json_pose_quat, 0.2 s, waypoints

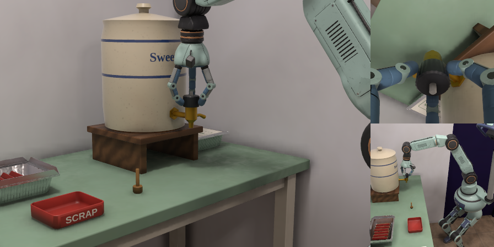R 467 -265 1017, 4 -10 -99, 98 -21 6, 42, tips 0 -29 145, 25 15 145, -25 15 145. Base. Camera 20 963 1202, 35 -92 -19, -94 -35 0
{"arm": {"position": [0.467, -0.265, 1.017], "rotation": [0.050, 0.777, 0.627, -0.016], "gripper": 0.042, "thumb": [0.000, -0.029, 0.145], "index": [0.025, 0.015, 0.145], "middle": [-0.025, 0.015, 0.145]}, "base": [0.000, 0.000, 0.000]}

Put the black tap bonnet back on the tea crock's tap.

{"arm": {"position": [0.467, -0.265, 1.018], "rotation": [0.057, 0.595, 0.802, -0.006], "gripper": 0.044, "thumb": [0.000, -0.030, 0.145], "index": [0.025, 0.014, 0.145], "middle": [-0.026, 0.016, 0.145]}}
